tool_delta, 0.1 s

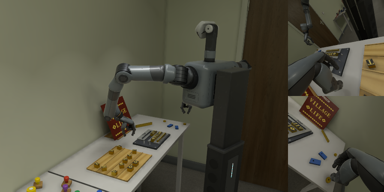R 357 687 2013, -1 100 2, -90 -2 44, 16, tips 17 31 124, 25 63 125, 6 63 125, -13 41 67. L -90 719 1627, 3 100 3, -92 4 -38, 20, tips 17 -21 123, 26 -72 125, 6 -43 75, -13 -40 66. Base. Camera 1613, 1 27 96, 100 -2 0

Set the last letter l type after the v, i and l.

R500500500t500500500i500500500m500500500r500500499 L509525499500501532501t500501500i500500500m500500500r500500500 B500500500
